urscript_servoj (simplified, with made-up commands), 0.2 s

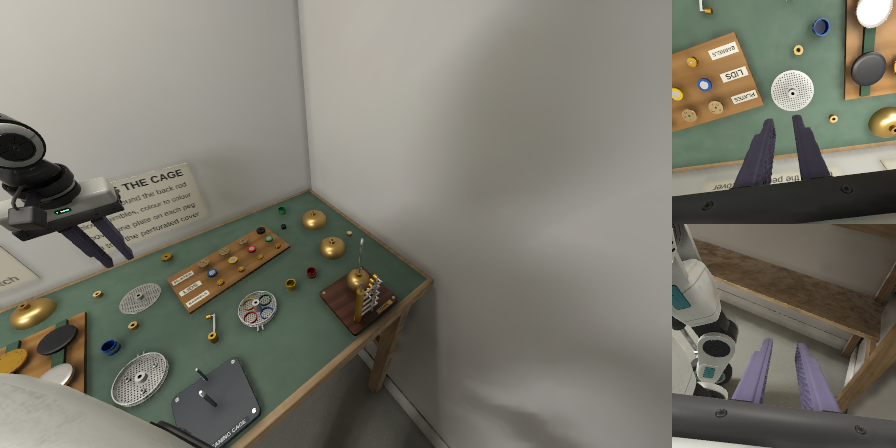R joints -12 59 -43 95 -43 41 -125, 243 -161 703, 13 88 -46, 99 -14 0, 30. L joints 109 107 -96 112 81 -99 63, 301 572 998, 9 14 -99, -86 51 -1, 23. Torso joints 382. Base. Camera 149 31 1361, 72 28 -64, 36 -93 0
right: servoj([-0.2035, 1.0260, -0.7508, 1.6553, -0.7580, 0.7087, -2.1736])
right: rq_move(195)
left: servoj([1.9086, 1.8631, -1.6743, 1.9579, 1.4110, -1.7283, 1.1070])
left: rq_move(209)
set_torso([0.382])
set_base([0.000, 0.000, 0.0000])

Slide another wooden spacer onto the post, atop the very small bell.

right: servoj([-0.2027, 1.0246, -0.7514, 1.6536, -0.7586, 0.7092, -2.1741])
left: servoj([1.9132, 1.9251, -1.6850, 1.8049, 1.3756, -1.6947, 0.8943])
set_base([0.000, 0.000, 0.0001])
